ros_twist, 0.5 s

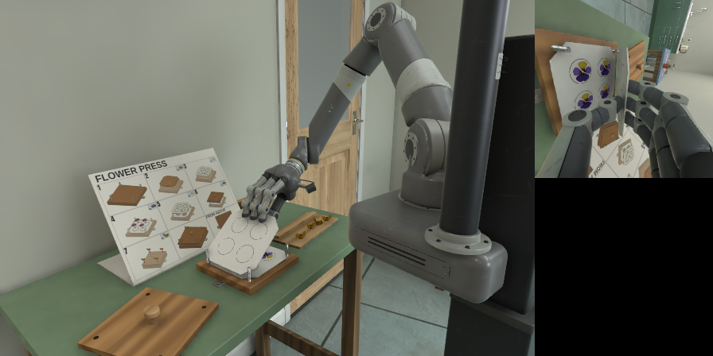R 441 191 932, -20 84 -50, -15 47 87, 0, tips 0 -11 176, 30 9 177, 0 8 178, -30 8 178. Base. Camera -293 671 1279, 79 -55 -27, -58 -81 -3

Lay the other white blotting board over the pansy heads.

twist: {linear: {x: 0.001, y: 0.000, z: -0.012}, angular: {x: 0.00, y: 0.00, z: 0.00}}
gripper: {position: 0.000}
thumb: {thumb_x: 0.000, thumb_y: -0.006, thumb_z: 0.002}
index: {index_x: 0.000, index_y: 0.004, index_z: 0.002}
middle: {middle_x: 0.000, middle_y: 0.000, middle_z: -0.001}
ring: {ring_x: 0.000, ring_y: 0.000, ring_z: 0.000}
cmd_vel: {linear: {x: 0.000, y: 0.000}, angular: {z: 0.000}}
